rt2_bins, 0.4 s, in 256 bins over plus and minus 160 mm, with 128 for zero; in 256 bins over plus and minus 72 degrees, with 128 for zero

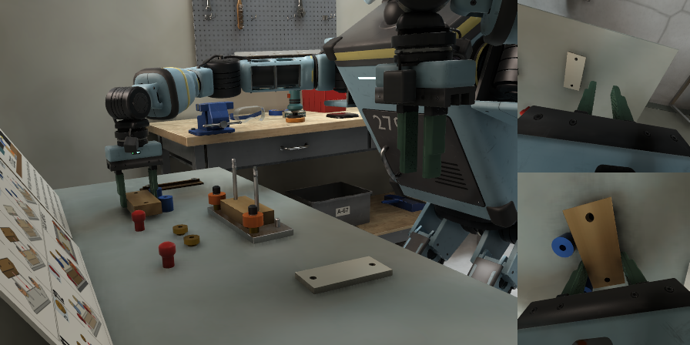R 654 -238 24, -1 0 -100, 100 -1 -1, 55. L 442 368 168, 0 0 -100, 0 100 0, 27. Base. Camera 864 785 290, -43 -88 -21, -89 45 -5

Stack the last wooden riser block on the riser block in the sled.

0 114 153 182 129 128 128 149 128 128 128 128 128 128 193 128 128 128
